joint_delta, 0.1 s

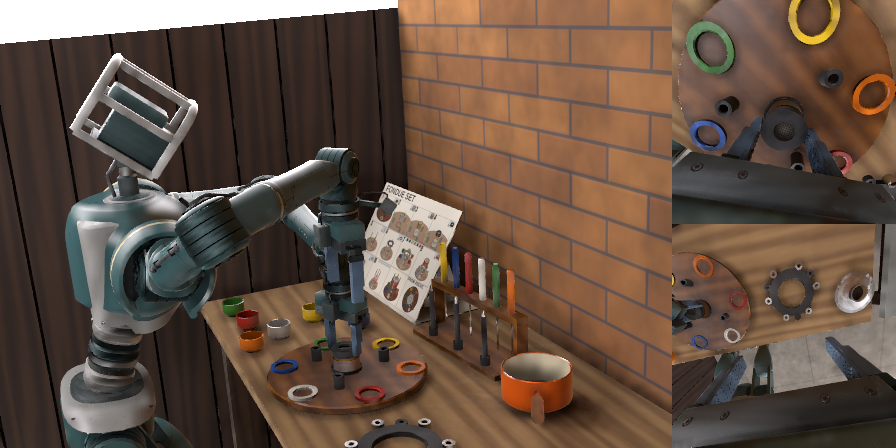R joints -10 115 30 117 -59 94 -143, 338 -338 318, -1 0 -100, 0 -100 0, 110. L joints 91 4 -106 85 -88 75 -68, 424 -51 71, 0 1 -100, 51 -86 -1, 58. Torso joints 384. Base. Camera -104 -1618 803, 31 91 -27, 94 -34 -8

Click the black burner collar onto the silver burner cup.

L496500497500495495501512
